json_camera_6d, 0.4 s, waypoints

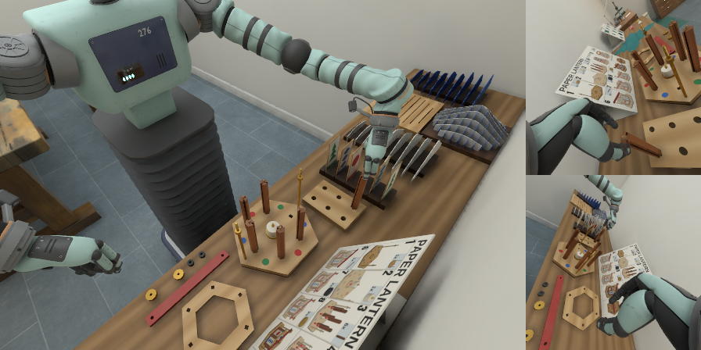R -261 155 424, 7 67 74, 99 -11 1, 16, tips 13 20 104, 13 60 105, 5 36 62. L 267 -11 672, 5 67 74, 27 -72 64, 18, tips 13 -18 105, 13 -60 106, 6 -37 62. Base. Camera 689, -7 -67 -74
{"right": {"position": [-0.261, 0.155, 0.424], "rotation": [-0.083, -0.735, 0.673, 0.994, -0.107, 0.005], "gripper": 0.016, "thumb": [0.013, 0.020, 0.104], "index": [0.013, 0.060, 0.105], "middle": [0.005, 0.036, 0.062]}, "left": {"position": [0.267, -0.011, 0.672], "rotation": [-0.961, -0.165, 0.222, 0.271, -0.721, 0.638], "gripper": 0.018, "thumb": [0.013, -0.018, 0.105], "index": [0.013, -0.060, 0.106], "middle": [0.006, -0.037, 0.062]}, "base": [0.000, 0.000, 0.000]}

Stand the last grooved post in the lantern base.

{"right": {"position": [-0.261, 0.155, 0.424], "rotation": [-0.083, -0.735, 0.673, 0.994, -0.108, 0.005], "gripper": 0.016, "thumb": [0.013, 0.019, 0.105], "index": [0.013, 0.060, 0.106], "middle": [0.005, 0.036, 0.062]}, "left": {"position": [0.269, 0.010, 0.695], "rotation": [-0.956, -0.167, 0.242, 0.285, -0.725, 0.627], "gripper": 0.017, "thumb": [0.013, -0.018, 0.105], "index": [0.013, -0.060, 0.106], "middle": [0.006, -0.037, 0.062]}, "base": [0.000, 0.000, 0.000]}
